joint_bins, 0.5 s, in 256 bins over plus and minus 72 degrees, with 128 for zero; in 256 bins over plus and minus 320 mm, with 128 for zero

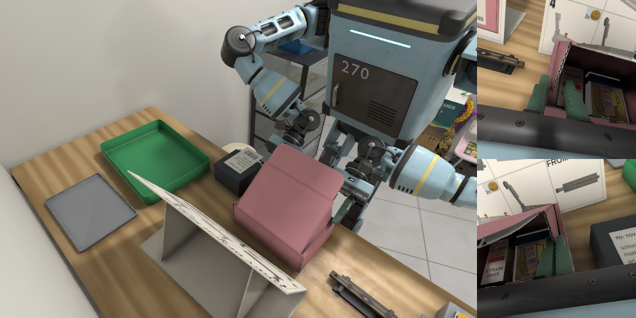R joints 100 16 -127 116 9 -86 126, 479 -53 110, 86 6 -50, 5 -100 -3, 2. L joints 61 40 -87 125 -12 -90 93, 455 155 105, 86 8 -50, 11 -99 3, 25. Torso joints 486. Base. Camera 934 328 704, -50 -55 -67, -74 67 0

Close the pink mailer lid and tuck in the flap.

128 128 128 128 128 128 128 0 127 136 126 144 126 120 128 83 128 128 128 128
